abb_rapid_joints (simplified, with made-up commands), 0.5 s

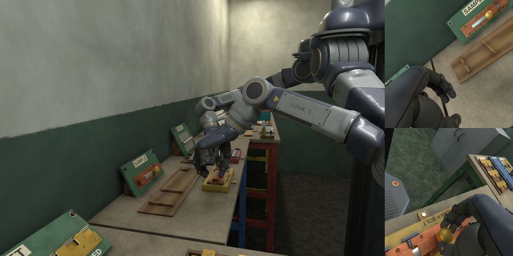R joints 28 70 -97 80 108 -70 -79, 402 -22 890, 0 -1 -100, -56 83 0, 17, tips 14 28 124, 24 60 125, 6 61 125, -10 41 58, -22 41 52. L joints 100 53 -99 131 39 -75 28, 375 279 961, 0 -1 -100, -100 0 0, 25, tips 15 -26 125, 24 -67 125, 7 -66 125, -10 -41 66, -21 -39 60. Torso joints 623. Base. Camera 258 921 1192, 26 -95 -17, -97 -26 -1
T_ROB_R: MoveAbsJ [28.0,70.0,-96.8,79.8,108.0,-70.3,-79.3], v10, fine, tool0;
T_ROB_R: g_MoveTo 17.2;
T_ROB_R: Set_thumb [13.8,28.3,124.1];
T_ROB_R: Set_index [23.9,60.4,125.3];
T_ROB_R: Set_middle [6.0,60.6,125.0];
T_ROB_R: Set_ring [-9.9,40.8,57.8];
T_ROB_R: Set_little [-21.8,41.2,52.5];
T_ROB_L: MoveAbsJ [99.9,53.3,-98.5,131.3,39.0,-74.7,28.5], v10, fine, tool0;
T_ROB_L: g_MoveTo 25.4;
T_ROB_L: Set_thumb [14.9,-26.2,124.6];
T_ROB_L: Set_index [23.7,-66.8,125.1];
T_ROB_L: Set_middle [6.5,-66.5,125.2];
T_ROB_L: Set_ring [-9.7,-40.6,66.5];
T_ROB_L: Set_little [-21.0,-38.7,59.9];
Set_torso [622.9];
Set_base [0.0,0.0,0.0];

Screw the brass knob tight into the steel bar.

T_ROB_R: MoveAbsJ [43.5,64.5,-102.9,103.2,68.3,-48.1,-10.4], v200, fine, tool0;
T_ROB_R: g_MoveTo 2.6;
T_ROB_R: Set_thumb [17.6,51.6,116.6];
T_ROB_R: Set_index [21.7,48.7,121.3];
T_ROB_R: Set_middle [5.7,50.3,120.6];
T_ROB_R: Set_ring [-9.9,42.4,56.0];
T_ROB_R: Set_little [-21.6,41.6,51.0];
T_ROB_L: MoveAbsJ [99.6,53.3,-98.3,131.4,39.1,-74.9,28.6], v10, fine, tool0;
T_ROB_L: g_MoveTo 25.0;
T_ROB_L: Set_thumb [15.0,-25.5,124.6];
T_ROB_L: Set_index [23.7,-66.9,125.0];
T_ROB_L: Set_middle [7.3,-66.3,125.1];
T_ROB_L: Set_little [-20.8,-38.6,59.9];
Set_torso [621.8];
Set_base [0.0,-0.1,0.0];
